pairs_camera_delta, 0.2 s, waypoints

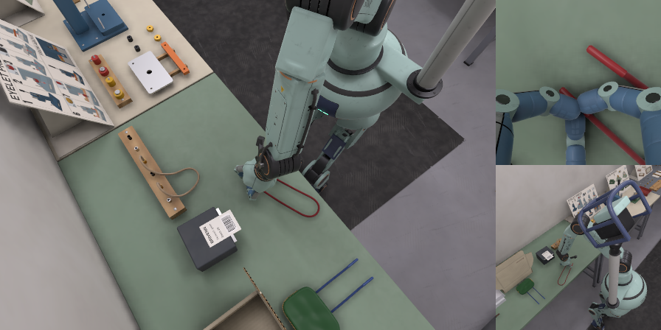R 5 50 914, -25 25 94, 84 54 8, 2, tips 0 -7 128, 9 3 131, -9 2 131. Base. Camera 856, -4 -40 -91

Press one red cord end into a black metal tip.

position x=+0 y=-2 z=-5 rotation rx=+0.1 ry=+0.0 rz=+0.0 grip=-2 thumb thumb_x=+0 thumb_y=+8 thumb_z=-5 index index_x=-19 index_y=-8 index_z=-17 middle middle_x=+19 middle_y=-8 middle_z=-17 | base forward=+0 left=+0 turn_left=+0.0
